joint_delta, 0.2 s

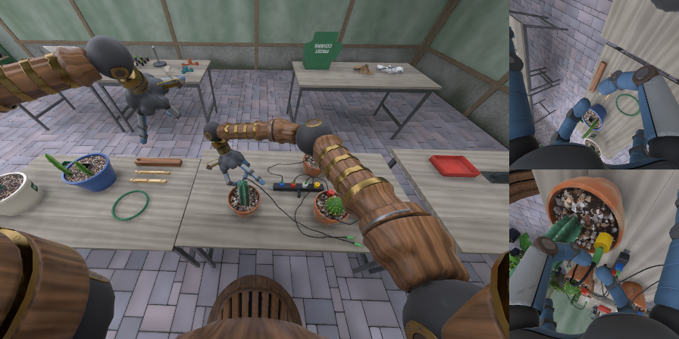R joints -5 82 -104 65 96 -104 105, 607 78 188, -29 -43 -86, 83 -56 0, 17, tips 0 -18 162, 140 0 162, -1 19 163, -139 0 163. L joints 72 100 -78 124 72 -80 122, 697 375 519, 57 12 -82, -30 -89 -34, 25, tips 0 22 163, 144 0 159, 0 -23 163, -140 0 163. Torso joints 448. Base. Camera 115 7 887, 63 2 -77, 3 -100 0

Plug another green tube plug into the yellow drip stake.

R501500500502500500501493t500504501i505500496m501495500r493500494 L500500500500500500500501t500500500i502500498m500500500r495500495 B500500500
